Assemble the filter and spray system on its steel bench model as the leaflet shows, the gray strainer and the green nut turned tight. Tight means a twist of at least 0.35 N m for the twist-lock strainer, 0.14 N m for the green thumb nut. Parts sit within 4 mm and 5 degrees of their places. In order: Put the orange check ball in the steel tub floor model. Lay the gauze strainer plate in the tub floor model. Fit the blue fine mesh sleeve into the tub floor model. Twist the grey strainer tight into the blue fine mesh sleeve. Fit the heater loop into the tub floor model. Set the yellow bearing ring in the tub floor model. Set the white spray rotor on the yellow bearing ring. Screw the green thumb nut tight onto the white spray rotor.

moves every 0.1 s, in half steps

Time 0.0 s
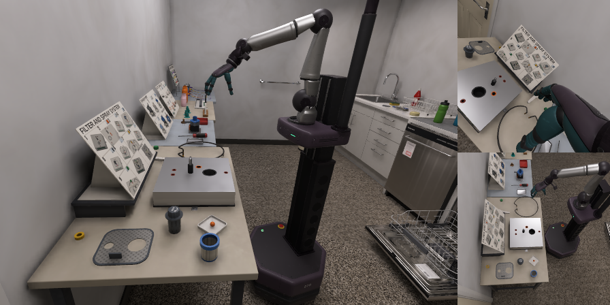C523 R490548542500600500406500467096t515488623i521606624m504606625r487607622l472604602e597466549

R501500502
R502494501
R502480501e500482500
R502462501e500464500
R501444502e502450501
R501436502e502446499
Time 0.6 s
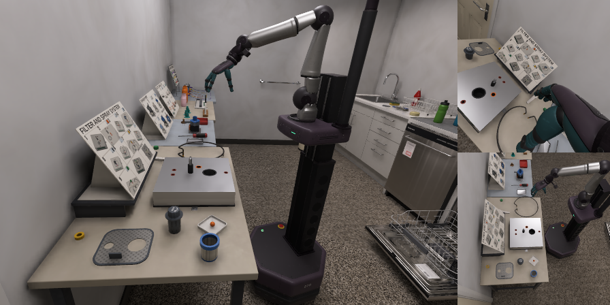C523 R490544542500600500406500466096t515488623i521606624m504606625r487607622l472604602e597462549

R501436502e502444499
R501438502e500444500
R500448500e498444501
R500464500e496452501
hold
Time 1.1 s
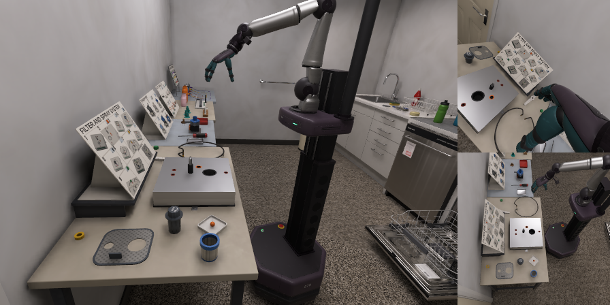C523 R490532542500600500406500466096t515488623i521606624m504606625r487607622l472604602e598451549

hold
hold
hold
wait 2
Ri501500500r500489501l500498501
Ri502500500m501500500r500458494l502476507
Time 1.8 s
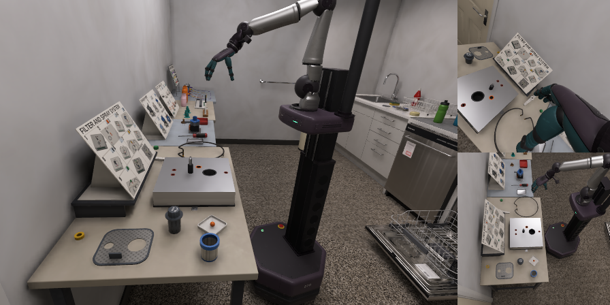C523 R490532542500600500406500467096t515488623i522605624m504606625r487599622l472602603e597450549

Ri502500500m502500500r502437467l506446496
Rm502500500r503450448l507439468
Rl505462455
Rl501489465
Rl500500486
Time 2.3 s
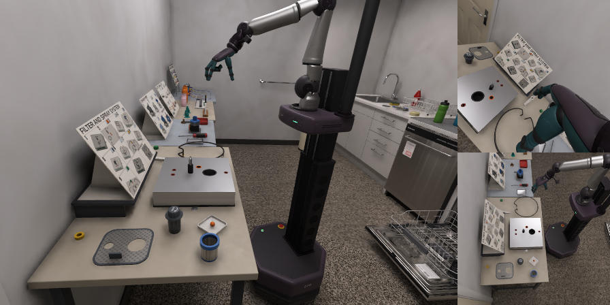C523 R490532542500600500406500467096t515488623i523606624m506606625r490540571l478538564e597450549

Rt500501500i501499500m500499500r500501495l500501494
R502514484t500512501i500485501m500488500
R502536455i500485501
R503564420t500514501i500487500m500488500r500500499
R503584393t500512500i500489500m500488500
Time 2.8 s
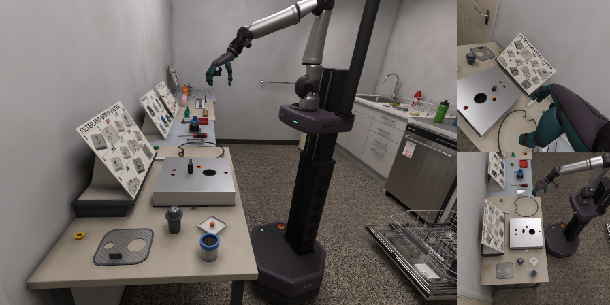C523 R490538534500600500406500467073t515502624i523589625m506593625r490541566l478539560e596449549

R503598376t500513500i500488500m500488500
R503602370t500513500i500488500m500488500
R503602368t500512500i500488500m500488500
R504598372t500510500i500495500m500488500
R503594374t500508500i500495500m500495500
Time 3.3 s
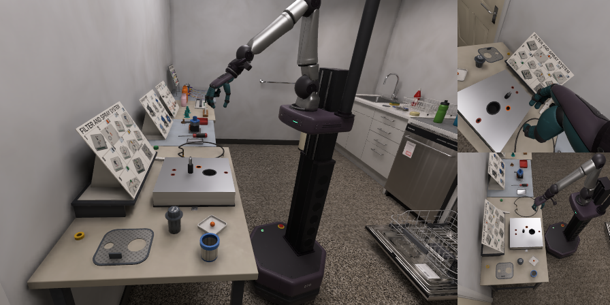C523 R490558509501600501406501467037t515521624i523573625m506573625r490540566l478539560e581451547

R504592379t500502500i500497500m500495500
R504592379t500503500
R505596377t501509498i500495499m500493498r500500499l500500499
R504600372t500501500i500499500m500499500r500499500
R503602368499498502500t500499500
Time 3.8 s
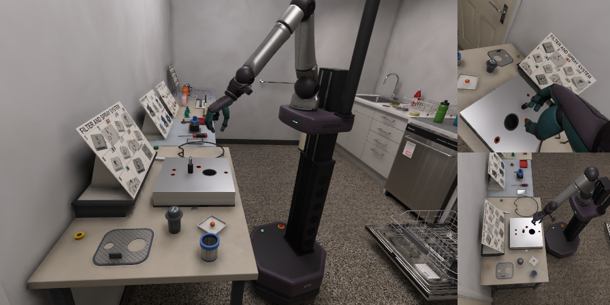C523 R490578484501600500406501467026t515527624i523568625m506568625r490540566l478539559e568458523

R504602366l501500500
R506604367
R506604367r500501500
R503606368
R503606368
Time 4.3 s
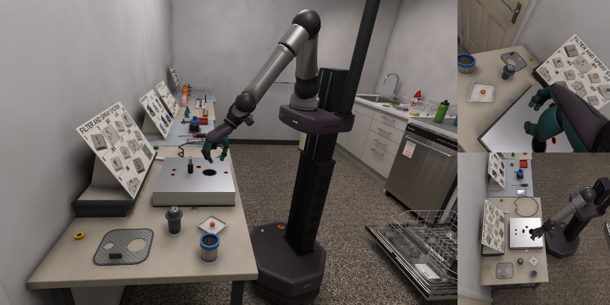C523 R491597459501600501406501466030t515524624i523569625m506569625r490540566l479539559e566476493

R503606368
R506606367
R506606367
R505604371
R504590389
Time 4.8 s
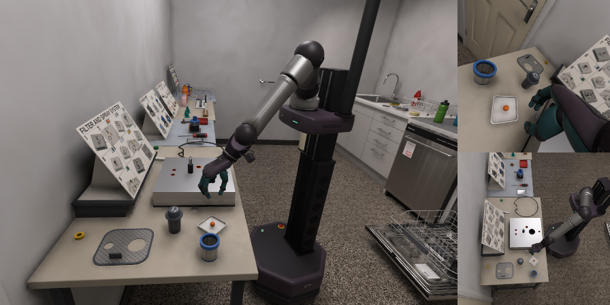C523 R491618432500600501406501466030t515524624i523569625m506569625r490540566l479539559e568501474

R505570412
R504542447
R503520474
hold
hold
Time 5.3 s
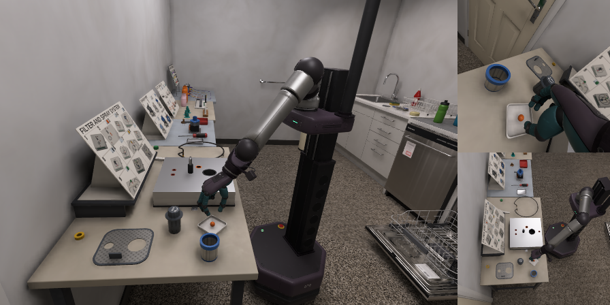C523 R491628420500600500406500466030t515524624i523569625m506569625r490540566l479539559e568514469

hold
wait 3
R501496504
R500496506
hold
hold
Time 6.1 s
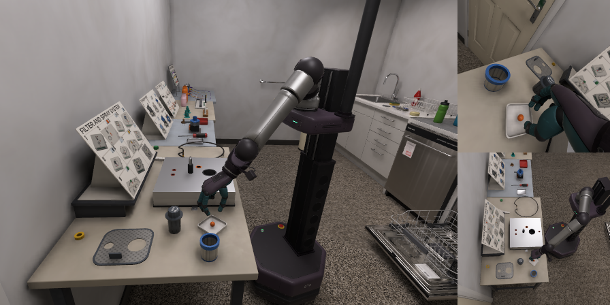C523 R491628420500600500406500466030t515524624i523569625m506569625r490540566l479539559e568514469

hold
hold
R499520502
R498544499
R498560499
R498562499
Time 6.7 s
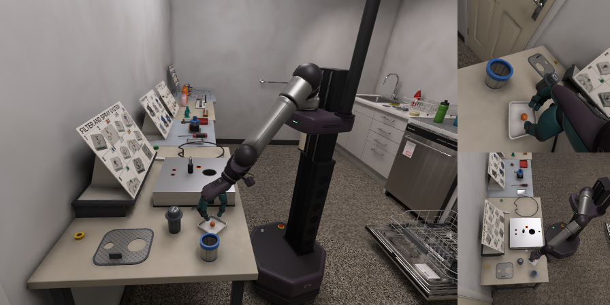C523 R491635420500600500406500466030t515524624i523569625m506569625r490540566l479539559e567519468

R499554502
R501542502
R501528502
hold
hold
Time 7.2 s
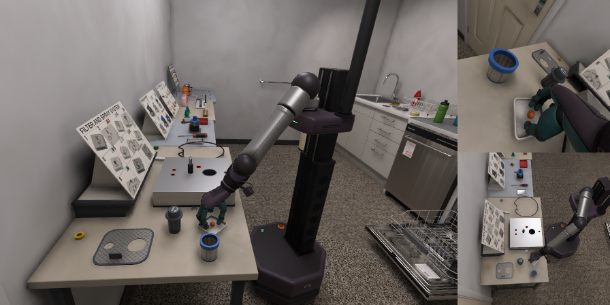C523 R491642420500600500406500466030t515524624i523569625m506569625r490540566l479539559e567526467

hold
hold
Rt500505500i500495500m500495500
Rt500509500
Rt500504500i500495500m500495500
Rt500504500i500495500m500495500
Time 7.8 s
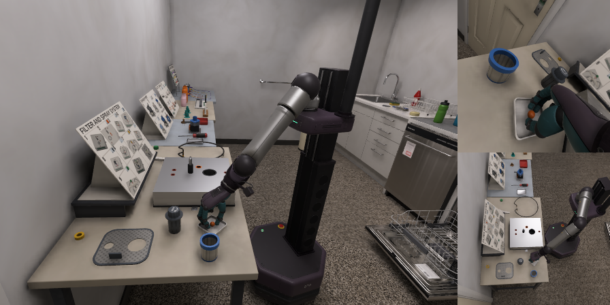C523 R491642420500600500406500466018t515530624i523564625m506564626r490540566l479539559e567527467

Rt500499500i500499500m500499500
Rt500504499i500498499m500498499r500500499
Rt500503500i500498500m500498500r499500500
Rt500502500i500498500m500498500
Rt500505498i500496499m500496498r500500498l500501498
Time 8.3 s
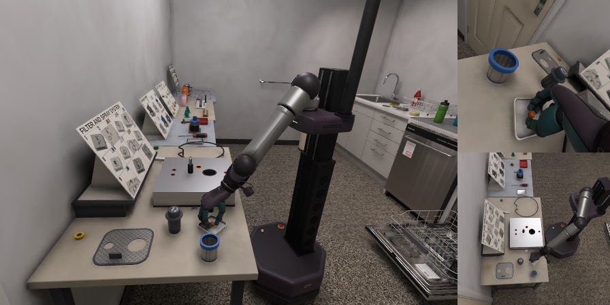C523 R491642420500600500406500466013t515533624i524560625m506561626r490540566l479539559e567527467

Rt501510497i499495499m500495498r500500497l500500497
R501496502i499496499l501500497
R501488502i499496499r500500497l501500498
R501476502i499495498m500494498r500500497l501501498
R501456502l500500498
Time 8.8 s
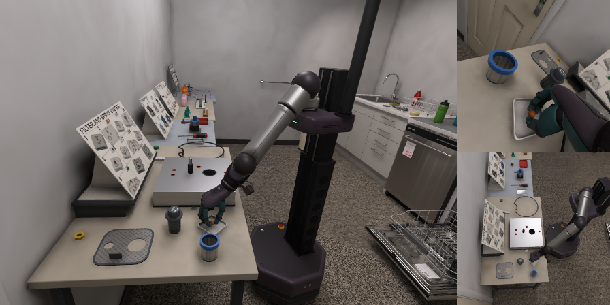C523 R491640420500600500406500466010t516534624i523559625m506560625r490540561l479540555e567525467

R501438502r500500497l500500498
R501432502
R501436502t500510497i500496499r500501497l500501498
R501454502
R501474502500498500500
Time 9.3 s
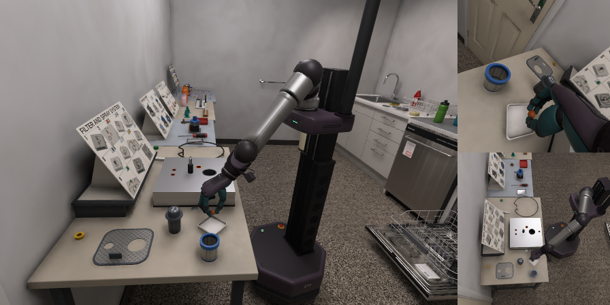C523 R491629420500600500406500466011t516534624i524559625m506560625r490541558l478540552e568516469

Rr500501498l500501499
hold
hold
Rr500502499l500501499
R502494509
R508478531500504500500
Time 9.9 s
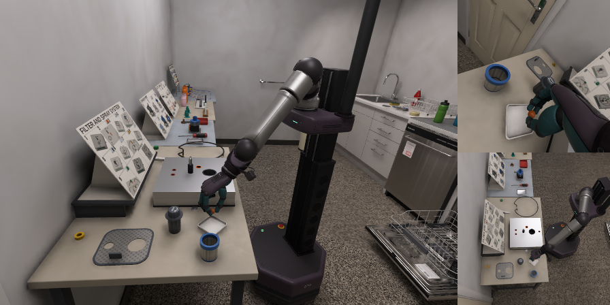C523 R491628420500600500406500465011t516534624i524559625m506560625r490543556l478542551e568514469

R517460559500506500500
R527440590500508500500
R535428613500510500500
R539426629500512500500
R541430636500512500500
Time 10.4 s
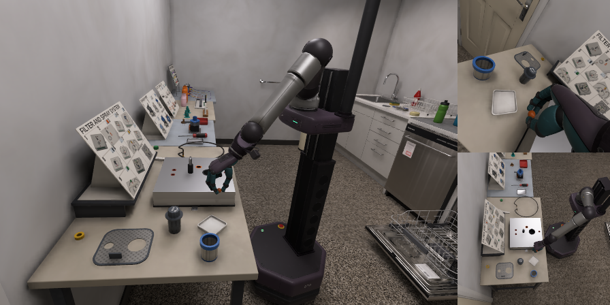C523 R496616439500600500404500471011t516534624i524559625m506560625r490543556l478542551e574499473

R542446642500512500500
R536462647500512500500
R511478648501512498500
R480488648501514498500
R447494641501512498500
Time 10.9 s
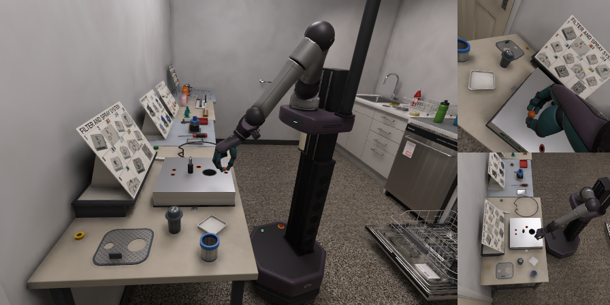C523 R499610465500600500402500479011t516534624i524559625m506560625r490543556l478542551e575486481

R424498635500512500500
R407498626500512500500
R398500621500512500500
R393504616500512500500
R397510611500512500500
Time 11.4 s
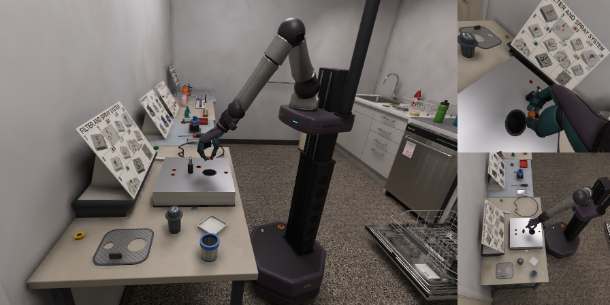C523 R479610492500600500401500488011t516534624i524559625m506560625r490543556l478542551e554483494

R419526590e414528547
R446538562500506500500e438538522
R472534534e464534504
Re482522499
hold
